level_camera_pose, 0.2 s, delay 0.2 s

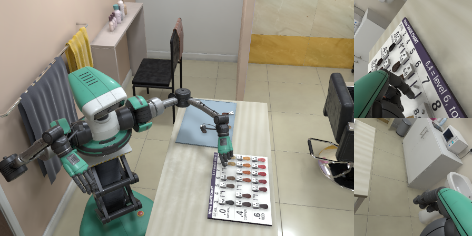R -381 1020 937, 1 100 0, 78 -1 -63, 96, tips 15 -12 123, 21 106 124, 4 106 125, -13 107 122, -28 104 102. L 226 1313 1336, 22 98 -3, 10 0 99, 31, tips 15 -16 125, 15 -80 125, 7 -44 68, -10 -39 62, -22 -40 56. Base. Camera 2191, -1 61 79, 100 2 0
R405755484501600500578499437096t500500500i500500500m500500500r500500500l500500500 L557828584522598497510500599031t500500500i500500500m500500500r500500500l500500500 B500500500

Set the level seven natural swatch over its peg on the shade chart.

L557821596521598498511500599029i500503500m499501505r500500503l500500503
